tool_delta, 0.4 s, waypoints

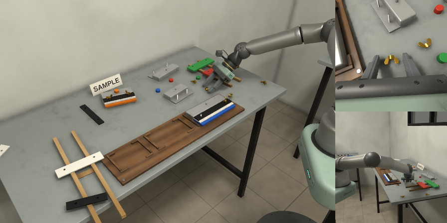R 189 750 1164, -66 71 -25, -35 0 94, 48. Camera 768, 0 61 79, 100 0 0

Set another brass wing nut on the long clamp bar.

R499500501500500500460
